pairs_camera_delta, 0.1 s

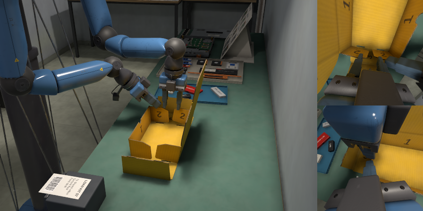R -8 -6 1217, 70 59 41, 14 45 -88, 0. L 51 -2 1212, -3 88 48, -97 -15 21, 43. Base. Camera 657, -2 -88 -47

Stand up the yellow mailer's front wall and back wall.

R: position x=+0 y=+5 z=+1 rotation rx=-0.3 ry=-0.2 rz=+0.6 | L: position x=-3 y=+8 z=+6 rotation rx=+0.3 ry=-0.5 rz=+0.8 grip=+1 | base forward=+0 left=+0 turn_left=+0.0
